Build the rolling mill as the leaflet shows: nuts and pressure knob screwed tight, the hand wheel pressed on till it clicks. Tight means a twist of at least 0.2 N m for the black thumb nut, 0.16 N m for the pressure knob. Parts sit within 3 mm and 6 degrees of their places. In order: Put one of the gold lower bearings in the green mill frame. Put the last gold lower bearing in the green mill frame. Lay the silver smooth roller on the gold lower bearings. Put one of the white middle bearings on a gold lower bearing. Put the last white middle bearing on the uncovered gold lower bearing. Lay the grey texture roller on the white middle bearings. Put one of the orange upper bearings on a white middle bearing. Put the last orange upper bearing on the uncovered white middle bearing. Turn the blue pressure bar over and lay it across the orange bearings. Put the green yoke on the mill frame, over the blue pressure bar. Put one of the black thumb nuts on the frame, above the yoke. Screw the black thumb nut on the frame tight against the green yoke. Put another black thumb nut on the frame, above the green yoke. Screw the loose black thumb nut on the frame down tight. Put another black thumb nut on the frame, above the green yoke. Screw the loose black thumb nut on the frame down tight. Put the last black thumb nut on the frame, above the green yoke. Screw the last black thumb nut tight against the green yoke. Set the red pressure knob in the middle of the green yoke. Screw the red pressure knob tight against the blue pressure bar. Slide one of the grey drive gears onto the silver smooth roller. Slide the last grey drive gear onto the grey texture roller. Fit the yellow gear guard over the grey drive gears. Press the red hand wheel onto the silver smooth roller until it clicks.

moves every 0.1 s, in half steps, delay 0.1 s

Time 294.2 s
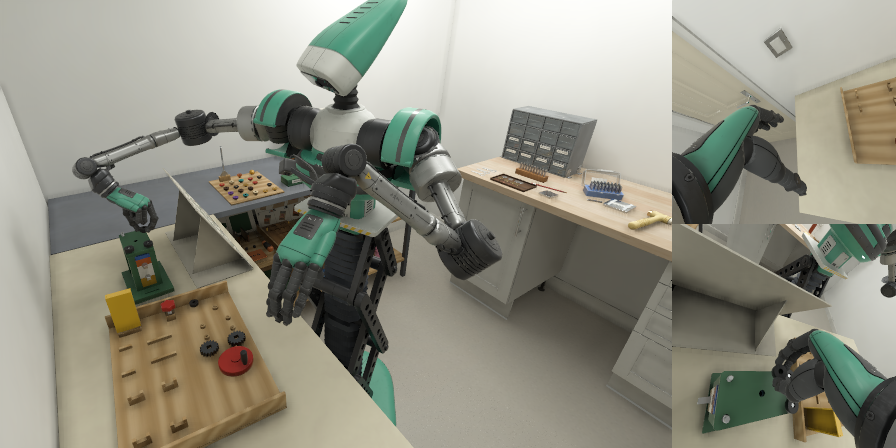C529 R357641504501600500599499513017t515529624i524561625m507560625r490542556l478542551e389578555 L487598377500600500556500583096t515512623i521394624m504394625r487393622l472396602e568599413

R461514552
R481508524
hold
hold
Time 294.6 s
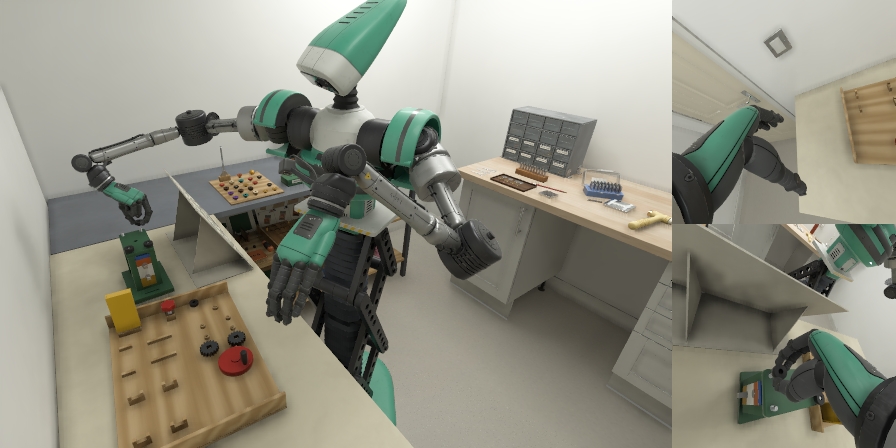C529 R348643516501600500599499512017t515529624i524561625m507560625r490542556l478542551e389579555 L487598377500600500556500583096t515512623i521394624m504394625r487393622l472396602e568599413

R501498498
R500498500500502500500
Rt503526490r500501500
R500500500
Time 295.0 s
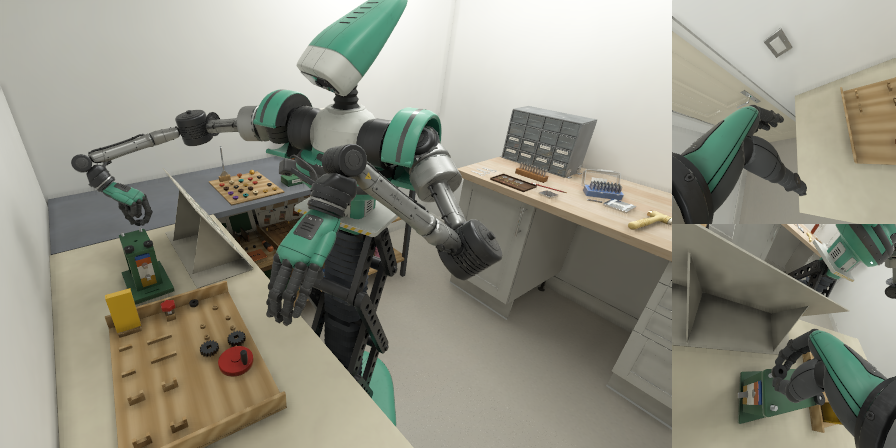C529 R348643516500600501599500512017t515529624i524561625m507560625r490542556l478542551e389579555 L487598377500600500556500583096t515512623i521394624m504394625r487393622l472396602e568599412

R500504500
R500514500
R500516500
R503512499
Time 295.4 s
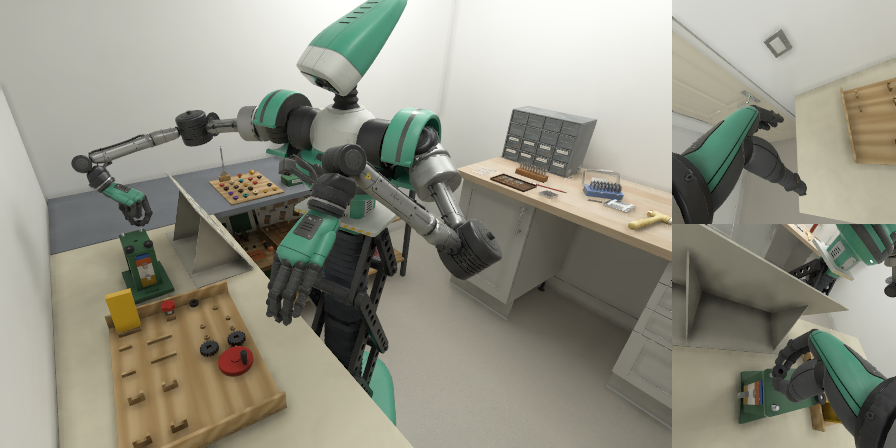C529 R348644516500600501599500511017t515529624i524561625m507560625r490543556l478542551e389579555 L487598377500600500556500583096t515512623i521394624m504394625r487393622l472396602e568599413

R503506499499500502500
R503504499
R501504498
R500508500
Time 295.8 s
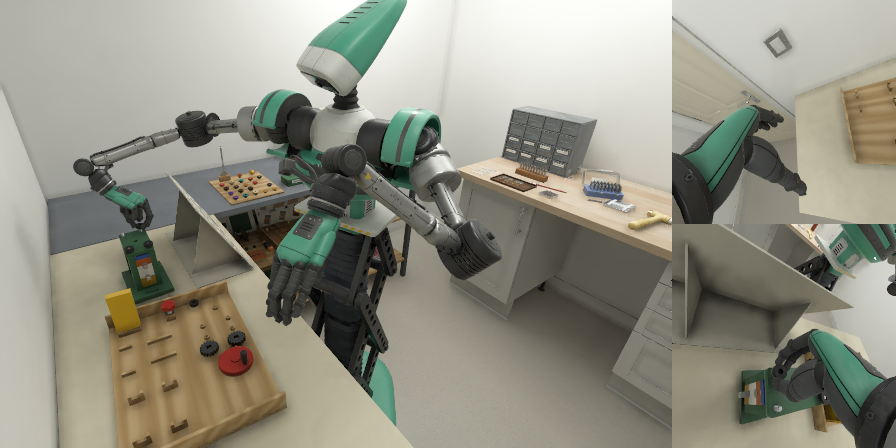C529 R348646516500600500599500511017t515529624i524561625m507560625r490543556l478542551e389580555 L487598377500600500556500583096t515512623i521394624m504394625r487393622l472396602e568599413

R500508500
hold
hold
hold
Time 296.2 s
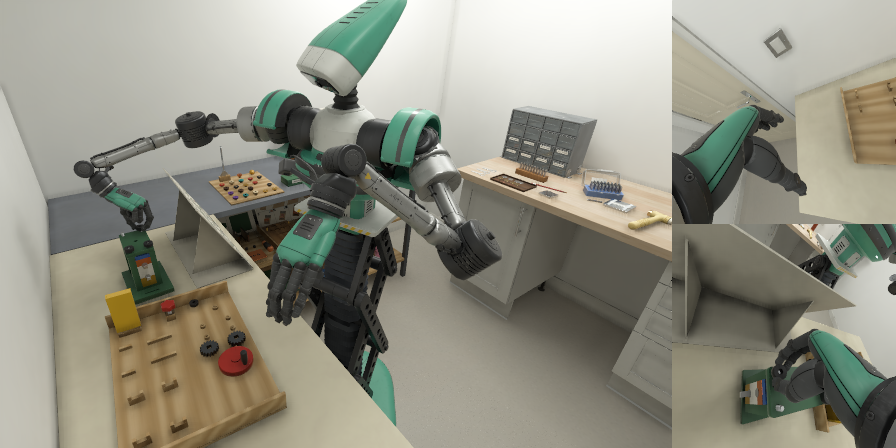C529 R348647516500600500599500511017t515529624i524561625m507560625r490543556l478542551e389580554 L487598377500600500556500583096t515512623i521394624m504394625r487393622l472396602e568599413

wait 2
R501502498
R501506498500506500500
R501506498500544500500
R501504498499584502500
R498504499499606502500i498489497m499488495
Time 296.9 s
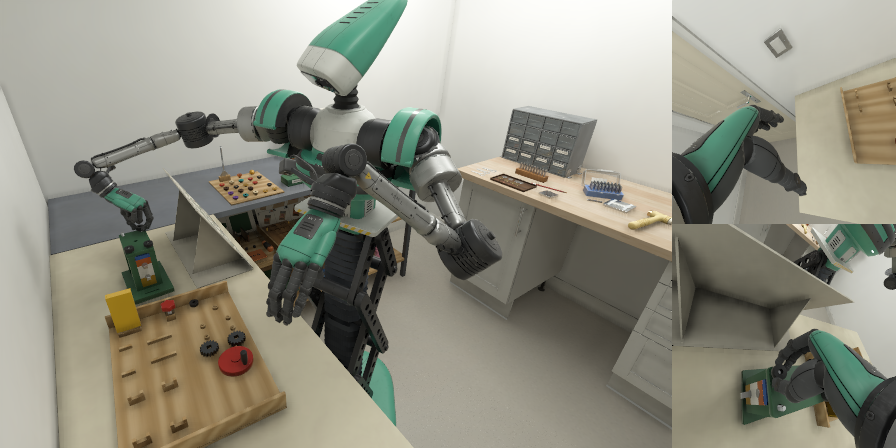C529 R348648515500600500600500499017t515528624i524560624m507559625r490543556l478542551e389580556 L487598377500600500556500583096t515512623i521394624m504394625r487393622l472396602e568599413

R498504499499604502500
R498504499498568499500
R500504500498528499500
hold
